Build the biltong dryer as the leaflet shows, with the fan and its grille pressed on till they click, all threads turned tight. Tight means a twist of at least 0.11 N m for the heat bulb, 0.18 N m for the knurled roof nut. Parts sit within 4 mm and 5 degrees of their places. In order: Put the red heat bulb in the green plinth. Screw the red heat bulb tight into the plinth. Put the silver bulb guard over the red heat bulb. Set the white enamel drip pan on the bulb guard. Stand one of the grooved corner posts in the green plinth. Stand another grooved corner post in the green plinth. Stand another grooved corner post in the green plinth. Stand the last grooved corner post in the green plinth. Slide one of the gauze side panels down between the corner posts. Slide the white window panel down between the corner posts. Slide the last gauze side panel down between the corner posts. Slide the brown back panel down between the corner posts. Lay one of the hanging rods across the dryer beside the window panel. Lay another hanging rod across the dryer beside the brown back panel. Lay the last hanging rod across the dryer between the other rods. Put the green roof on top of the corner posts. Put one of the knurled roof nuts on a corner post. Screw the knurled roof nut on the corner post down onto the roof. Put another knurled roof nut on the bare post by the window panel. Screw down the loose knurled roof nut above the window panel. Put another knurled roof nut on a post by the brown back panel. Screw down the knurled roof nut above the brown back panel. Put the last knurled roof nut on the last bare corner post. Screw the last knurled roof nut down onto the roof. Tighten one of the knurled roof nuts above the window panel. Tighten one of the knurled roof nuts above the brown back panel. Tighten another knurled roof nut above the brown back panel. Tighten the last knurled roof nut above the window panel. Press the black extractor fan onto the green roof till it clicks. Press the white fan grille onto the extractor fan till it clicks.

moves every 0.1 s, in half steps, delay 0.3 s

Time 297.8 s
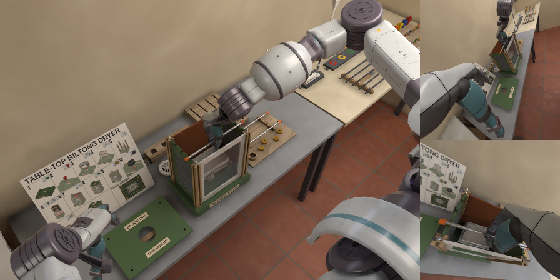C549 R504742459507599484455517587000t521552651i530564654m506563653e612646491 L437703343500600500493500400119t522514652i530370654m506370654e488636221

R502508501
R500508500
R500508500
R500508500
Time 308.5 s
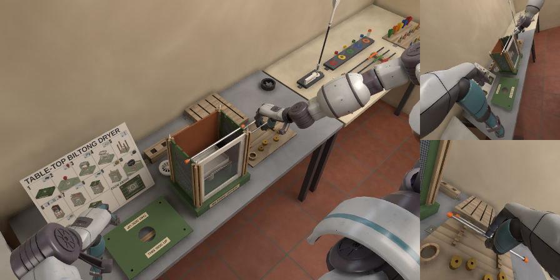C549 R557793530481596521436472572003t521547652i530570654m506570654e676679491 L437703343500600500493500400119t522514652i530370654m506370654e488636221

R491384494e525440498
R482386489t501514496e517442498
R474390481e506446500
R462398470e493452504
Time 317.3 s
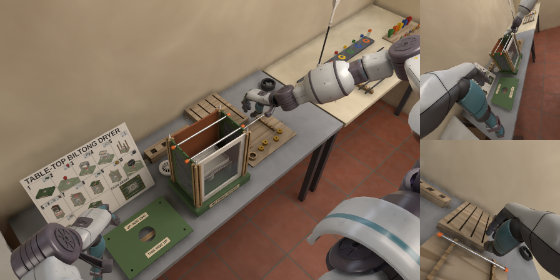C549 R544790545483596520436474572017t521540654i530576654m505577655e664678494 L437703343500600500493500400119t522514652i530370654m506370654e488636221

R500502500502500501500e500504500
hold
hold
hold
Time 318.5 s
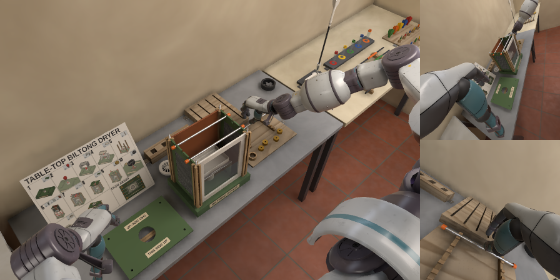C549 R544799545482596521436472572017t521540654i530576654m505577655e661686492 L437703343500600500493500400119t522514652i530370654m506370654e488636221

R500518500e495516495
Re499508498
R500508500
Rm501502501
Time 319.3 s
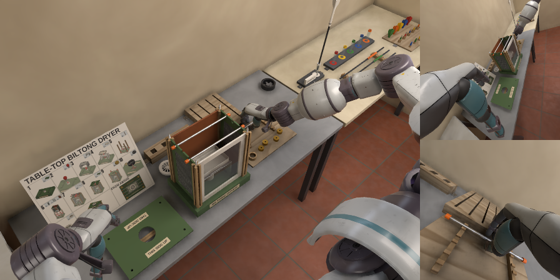C549 R543809546482596521437472572015t521539654i530576654m506574653e658694490 L437703343500600500493500400119t522514652i530370654m506370654e488636221

Rt500499500i500496500m500497501
Ri500496501m500496501
Ri500496500m500496500
Ri500495500m500495500
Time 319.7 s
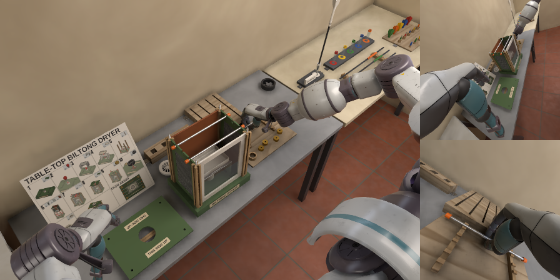C549 R544809546482596521437473572008t521543654i530572654m506571654e658694490 L437703343500600500493500400119t522514652i530370654m506370654e488636221

Rt501505499i500497499m500499499
Rt501511497i500495498m500498498
Rt502517495i499492496m500497497
Rt502517495i499491496m500495498
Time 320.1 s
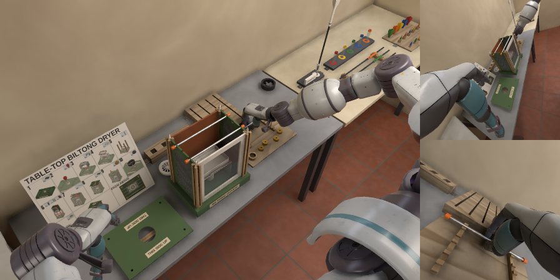C549 R543809546482596520436473572006t521541653i530567655m506567655e657694490 L437703343500600500493500400119t522514652i530370654m506370654e488636221

Rm500495498
hold
hold
R500496500
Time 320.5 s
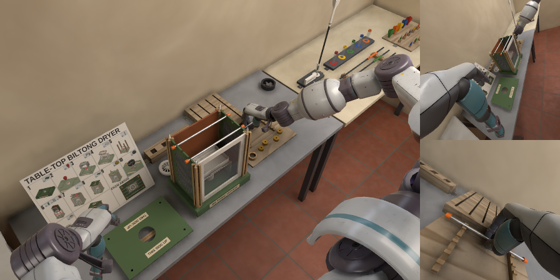C549 R543809546482596520436473572003t521544653i529567654m506567654e657694490 L437703343500600500493500400119t522514652i530370654m506370654e488636221

R500490500
R500476500
R498462499e508470508
R496440499e512454511
R492424498e511444513
R479412494e504438516
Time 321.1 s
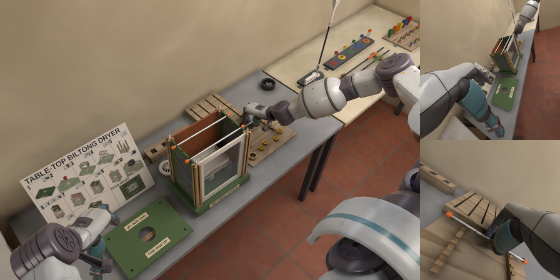C549 R543807546482596520436473572003t521544653i529567654m506567654e658693491 L437703343500600500493500400119t522514652i530370654m506370654e488636221

R464412488498500499500e490438516
R444416483496500499500e469442515
R426420481497500497500t501515495
R411430475497500495500
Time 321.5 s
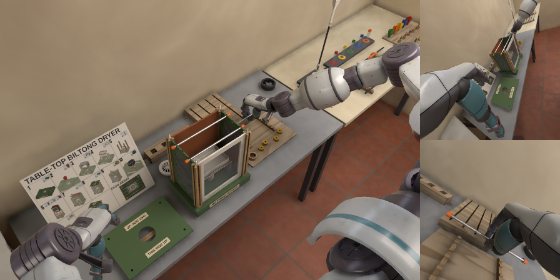C549 R541793545482596521437472572003t521544653i529567654m506567654e660682493 L437703343500600500493500400119t522514652i530370654m506370654e488636221

R406438471497500495500e424458507
R402438472497502497500e418458505
R402436470497502497500e419458502
R407440461495500497500e422462498
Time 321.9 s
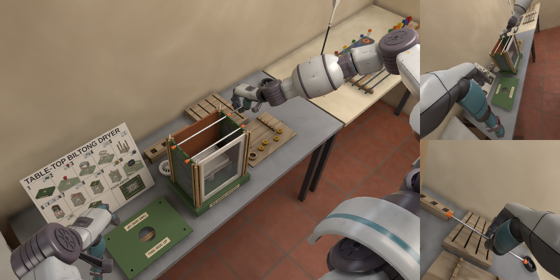C549 R528777541483597519436474573003t521544653i529567654m506567654e652672496 L437703343500600500493500400119t522514652i530370654m506370654e488636221

R412434458497500497500e427460493
R420430450497502497500e436458492
R431430441497502497500e442458491
R442432429497500497500e454458492
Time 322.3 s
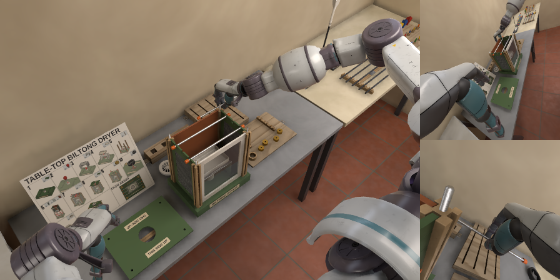C549 R509765535485598516436478574003t521544653i529567654m506567654e636664496 L437703343500600500493500400119t522514652i530370654m506370654e488636221

R453428426497500497500e465456493
R470430418497500495500e475454493
R482432411497500495500e483454495
R496432406497500497500e493456496
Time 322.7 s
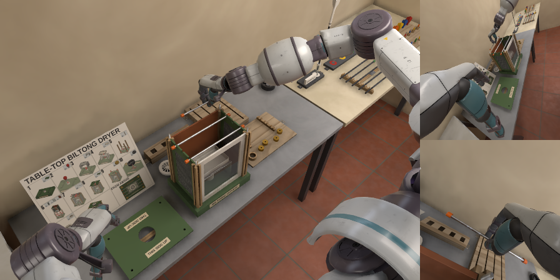C549 R494750523487598514437481575003t521544653i529567654m506567654e625655494 L437703343500600500493500400119t522514652i530370654m506370654e488636221

R504436404495502497500e497456495
R513436402495502497500e502456494
R517440403e500458494
R521446404497500497500e499462496
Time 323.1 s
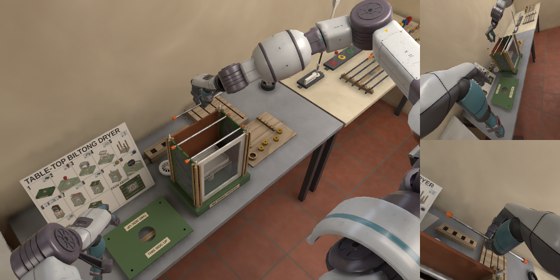C549 R490737505489599512436484575002t521544653i529567654m506567654e621647493 L437703343500600500493500400119t522514652i530370654m506370654e488636221

R520452408495500495500e493466494
R517468418e489474493
R514486431497500497500t500514496e487486495
R511516449e485504496
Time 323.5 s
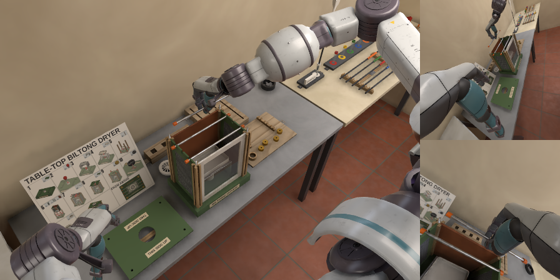C549 R493724485491599510437486576002t521544653i529567654m506567654e621638492 L437703343500600500493500400119t522514652i530370654m506370654e488636221

R507542467e484520500
R502558484e484530500
R503568490e485538502
R503560497498500499500e487536501
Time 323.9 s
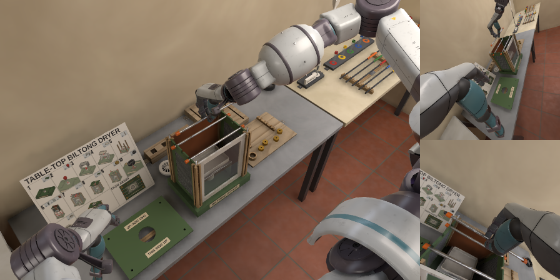C549 R497722470493599508436489576003t521544653i529567654m506567654e619636491 L437703343500600500493500400119t522514652i530370654m506370654e488636221

R501546498e492528500
R500528500
R500516500
R500508500
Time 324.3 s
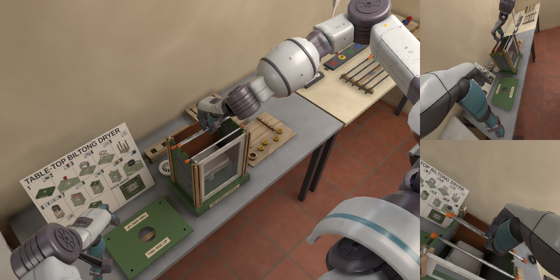C549 R497734468493599508436490577003t521544653i529567654m506567654e616642492 L437703343500600500493500400119t522514652i530370654m506370654e488636221

R500502500
hold
hold
hold
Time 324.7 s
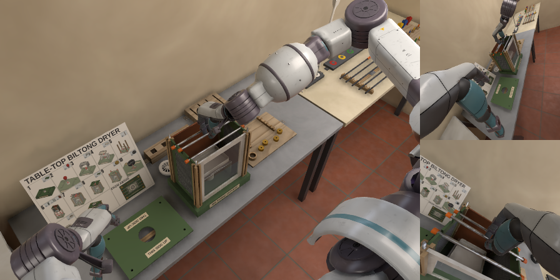C549 R497738468493599508436490576003t521544653i529567654m506567654e615645492 L437703343500600500493500400119t522514652i530370654m506370654e488636221

R500502500
R498506499503500497500
R496510501
R496510501
R500510500
R500510500
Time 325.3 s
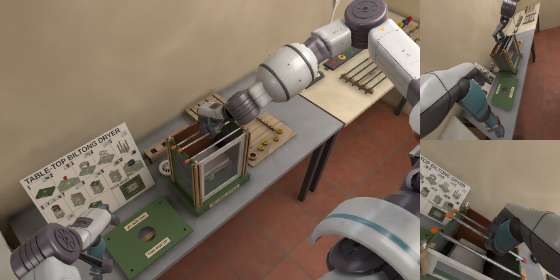C549 R497739468494599508436490576003t521544653i529567654m506567654e615645491 L437703343500600500493500400119t522514652i530370654m506370654e488636221

R500512500
R500512500
R500512500
R500510500
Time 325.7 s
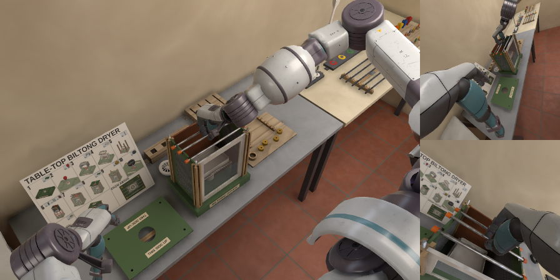C549 R497741468495599509436490576003t521544653i529567654m506567654e613646491 L437703343500600500493500400119t522514652i530370654m506370654e488636221

R500508500
hold
hold
R500502500
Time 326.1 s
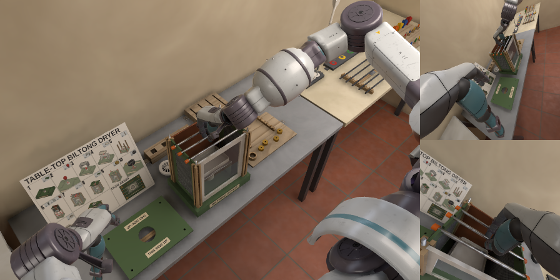C549 R497743468495599509436490576003t521544653i529567654m506567654e613648491 L437703343500600500493500400119t522514652i530370654m506370654e488636221

hold
Rt500511496i500494498m500496498 L499502502t500499500i500501500m500502500
Rt500504499i500498499m500499499 L499514510500496500500t500495501i500505501m500505500
Rt500499500i500501500m500501500 L498530524500492500500t500492501i500508501m500508500
L497554545500488500500t500490501i500510501m500510500
Rt500499500m500501500 L492576562500482500500t500490500i500510500m500511500
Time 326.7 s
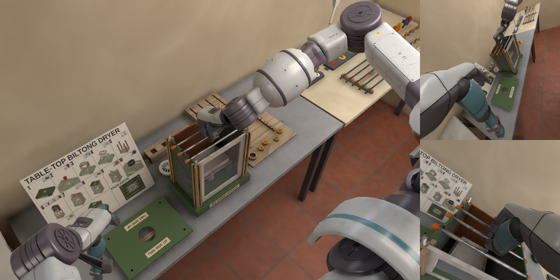C549 R497743468494599509436490576003t521544653i529567654m506567654e613648491 L437703343500600500493500400119t522513652i530371654m506370654e488636221

Rt500499500i500501500 L492596579500476500500t500489500i500510500m500511500
R500498500t500497500i500503500m500503500 L491606589499474502500t500490500i500509500m500511500
R500482500t501495500i500507500m500508500e498482499 L494612594499474502500t500487501i500507501m500505500
R500462500t501496500e502470499 L494614596499472502500t500498500i500499500m500501500
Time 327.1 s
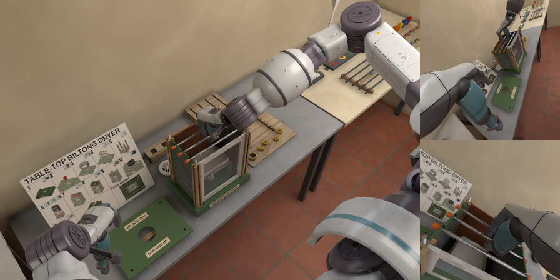C549 R497744468495599509436490576006t520543653i529569654m505569654e613648491 L437713351501600500501500400100t522502653i530383655m506382654e483641225

R500438500t501499500e509458498 L492614593501472502500t500499500i500501500m500501500
R502426501t500501500m500501500e515456498 L492614593501472502500t500489500i500507500m500505500
R510436503501498498500 L494614594501472504500t501470497i500519499m500511499
R521456507501496498500t500501500 L494614596499472504500t500503499i500498499m500501500
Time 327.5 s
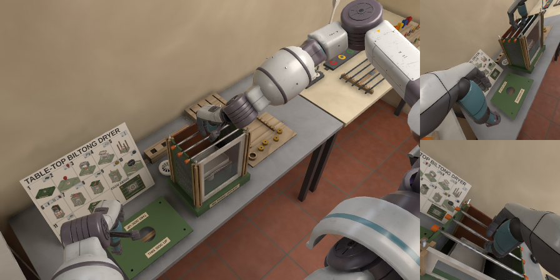C549 R497740468495599509436490576016t521538653i529574654m505575654e613645491 L435735369501600499520499402079t522490654i530391655m506390654e471659238

R547474516499492498500 L492616595499472504500t499510499i500496499m500499500
R574480525498488499500e592482518 L492616595501472502500t499519501i500490500m500494501e492610593
R606478536498484499500e632480518 L494614594501472504500m500497500e500606597
R628474542497480497500e660482513 L495608592501472504500
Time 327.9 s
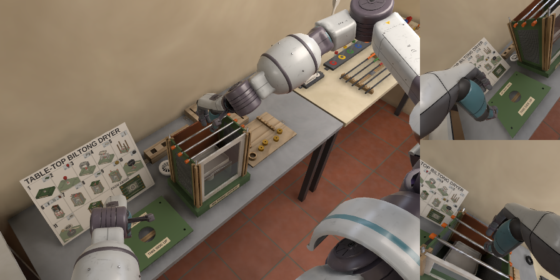C549 R499728468495599509435489575017t521539653i529576654m505576654e618638491 L433758388501600500539499408053t522473653i530402655m506398654e465682254

R637472544497478497500e679488503 L496600586499474504500
R639474545495476497500e684494490 L495588575499478504500
R639476545495476497500e690502477 L496568555499482504500
R637474544497476497500e685510464 L495546536501488504500
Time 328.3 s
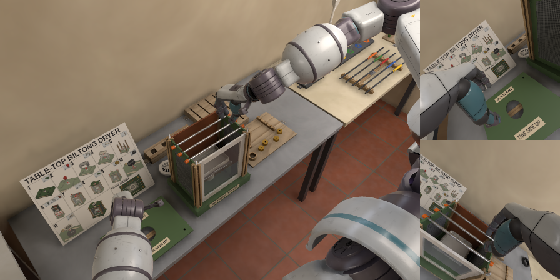C549 R517723475495600508427491568016t521539653i529576654m505576654e642635495 L431781407501600500556499417079t521492653i530393655m506392654e464704273

R638472542497478497500e682516450 L495522517
R638472542497478497500e671528439
R639472545497476497500e666540427 L501500498
R639474547495476495500e653556422
